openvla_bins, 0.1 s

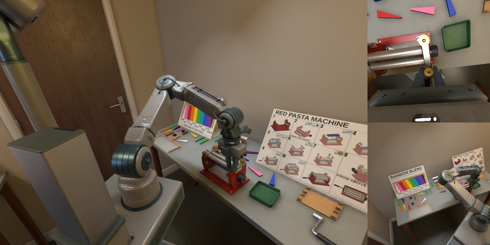R 204 188 705, 13 91 39, 55 26 -79, 23. Base. Camera 1371, -13 -92 -38

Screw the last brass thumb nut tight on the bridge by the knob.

128 128 128 128 128 128 1 128 128 128
